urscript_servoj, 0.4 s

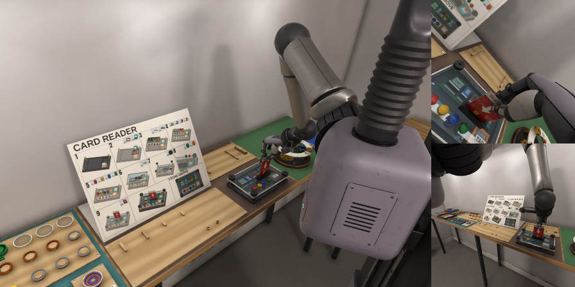R joints 133 38 -55 129 -46 60 20, 252 -448 114, 10 -2 -99, 87 -48 10, 0, tips 13 34 104, 20 43 105, 5 44 105, -8 37 47. Torso joints 838. Base. Camera 170 487 724, 25 -82 -52, -94 -32 6
servoj([2.3165, 0.6587, -0.9620, 2.2536, -0.8109, 1.0440, 0.3539])
rq_move(255)
set_thumb([0.013, 0.034, 0.104])
set_index([0.020, 0.043, 0.105])
set_middle([0.005, 0.044, 0.105])
set_ring([-0.008, 0.037, 0.047])
set_torso([0.838])
set_base([0.000, 0.000, 0.0000])

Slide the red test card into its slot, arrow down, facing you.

servoj([2.2920, 0.6884, -0.9334, 2.2342, -0.7924, 1.0471, 0.3306])
set_thumb([0.014, 0.042, 0.101])
set_index([0.019, 0.041, 0.104])
set_middle([0.005, 0.040, 0.103])
set_base([0.000, 0.000, 0.0002])
